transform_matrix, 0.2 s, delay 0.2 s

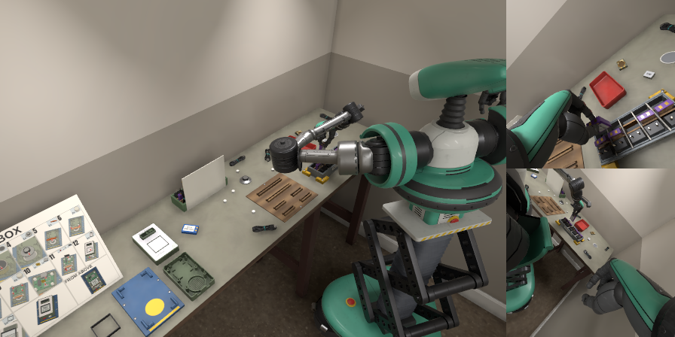R 211 -331 322, 1 0 -100, 71 71 0, 3, tips 15 34 124, 16 60 125, 6 43 74, -10 40 66, -22 39 60. L 432 205 135, 1 3 -100, -85 -53 -3, 0, tips 16 -36 124, 16 -57 126, 7 -45 63, -10 -43 56, -22 -42 51. Base. Camera -658 815 964, 76 -21 -62, -27 -96 0
right matrix: -0.707 0.707 0.007 0.211 0.707 0.707 -0.004 -0.331 -0.008 0.002 -1.000 0.322; gripper: 0.003; thumb: 0.015 0.034 0.124; index: 0.016 0.060 0.125; middle: 0.006 0.043 0.074; ring: -0.010 0.040 0.066; little: -0.022 0.039 0.060
left matrix: 0.528 -0.849 0.013 0.432 -0.849 -0.528 0.032 0.205 -0.020 -0.027 -0.999 0.135; gripper: 0.000; thumb: 0.016 -0.036 0.124; index: 0.016 -0.057 0.126; middle: 0.007 -0.045 0.063; ring: -0.010 -0.043 0.056; little: -0.022 -0.042 0.051
base: 0.000 0.000 0.000

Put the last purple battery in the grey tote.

right matrix: -0.707 0.707 0.006 0.211 0.707 0.707 -0.003 -0.331 -0.007 0.002 -1.000 0.322; thumb: 0.015 0.034 0.125; middle: 0.007 0.043 0.074; little: -0.021 0.039 0.060
left matrix: 0.536 -0.844 0.012 0.444 -0.844 -0.535 0.032 0.153 -0.021 -0.027 -0.999 0.113; thumb: 0.018 -0.049 0.120; index: 0.018 -0.044 0.120; middle: 0.007 -0.045 0.062
